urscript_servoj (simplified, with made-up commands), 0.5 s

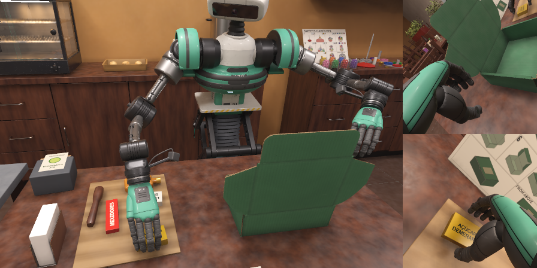R joints 37 38 -15 75 46 -61 -7, 616 -368 792, 0 1 -100, 99 15 0, 74, tips 15 2 124, 21 91 125, 4 91 125, -13 91 121, -28 93 108. L joints 34 64 -23 108 88 -54 -24, 529 244 944, 18 -18 -97, -68 69 -25, 42, tips 15 -18 125, 21 -75 125, 4 -75 125, -13 -75 122, -28 -78 109. Torso joints 239. Base. Camera 1144 -342 1331, -88 17 -44, 18 98 2
right: servoj([0.6398, 0.6631, -0.2698, 1.3034, 0.7974, -1.0640, -0.1237])
right: rq_move(58)
right: set_thumb([0.015, 0.002, 0.124])
right: set_index([0.021, 0.091, 0.125])
right: set_middle([0.004, 0.091, 0.125])
right: set_ring([-0.013, 0.091, 0.121])
right: set_little([-0.028, 0.093, 0.108])
left: servoj([0.5925, 1.1222, -0.3933, 1.8795, 1.5396, -0.9411, -0.4113])
left: rq_move(144)
left: set_thumb([0.015, -0.018, 0.125])
left: set_index([0.021, -0.075, 0.125])
left: set_middle([0.004, -0.075, 0.125])
left: set_ring([-0.013, -0.075, 0.122])
left: set_little([-0.028, -0.078, 0.109])
set_torso([0.239])
set_base([0.000, 0.000, 0.0000])

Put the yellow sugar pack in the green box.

right: servoj([0.6318, 0.6504, -0.2748, 1.2751, 0.7922, -1.0304, -0.1388])
right: rq_move(117)
right: set_thumb([0.015, 0.017, 0.124])
right: set_index([0.021, 0.079, 0.125])
right: set_middle([0.004, 0.081, 0.125])
right: set_ring([-0.013, 0.077, 0.121])
right: set_little([-0.027, 0.080, 0.109])
left: servoj([0.5933, 1.1214, -0.3939, 1.8789, 1.5391, -0.9416, -0.4112])
left: rq_move(143)
